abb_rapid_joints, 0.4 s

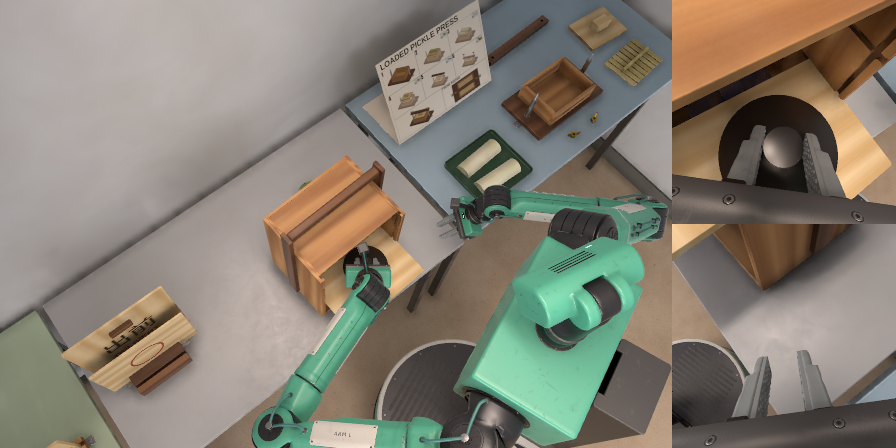R joints -36 43 3 130 -136 54 -22, 354 -318 115, 45 32 -83, 67 -74 7, 26. L joints 63 27 -92 118 -143 56 42, 474 -73 227, 34 -55 -77, -85 -53 0, 36. Torso joints 811. Base. Camera 256 446 1765, 21 -34 -92, -85 -53 1
T_ROB_R: MoveAbsJ [-35.6,43.2,2.9,129.7,-136.3,54.5,-22.0], vmax, fine, tool0;
T_ROB_R: g_MoveTo 25.9;
T_ROB_L: MoveAbsJ [63.4,26.8,-92.4,118.1,-143.3,56.5,42.1], vmax, fine, tool0;
T_ROB_L: g_MoveTo 36.0;
Set_torso [810.7];
Set_base [0.0,0.0,0.0];

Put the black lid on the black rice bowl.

T_ROB_R: MoveAbsJ [-35.5,43.3,2.9,129.7,-136.3,54.5,-22.0], vmax, fine, tool0;
T_ROB_L: MoveAbsJ [63.0,26.7,-92.5,117.7,-143.5,56.1,42.0], vmax, fine, tool0;
T_ROB_L: g_MoveTo 52.1;
Set_base [-0.1,-0.1,0.0];
